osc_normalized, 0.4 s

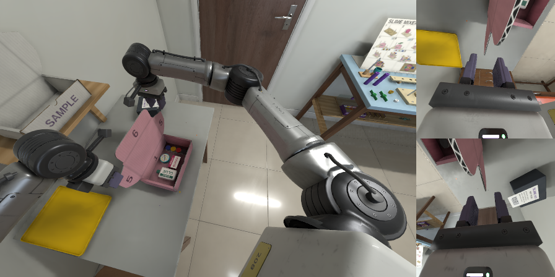R 637 -229 227, -1 -1 -100, 89 45 -1, 35. L 494 55 227, -1 0 -100, -89 -45 1, 34. Base. Camera 205 -51 635, 34 -39 -85, -75 -66 0

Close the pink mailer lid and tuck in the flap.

[-0.010, 0.019, -0.293, 0.001, 0.019, 0.001, 0.26, 0.006, -0.017, -0.290, -0.009, 0.010, -0.002, 0.28, 0.000, 0.000, 0.000]
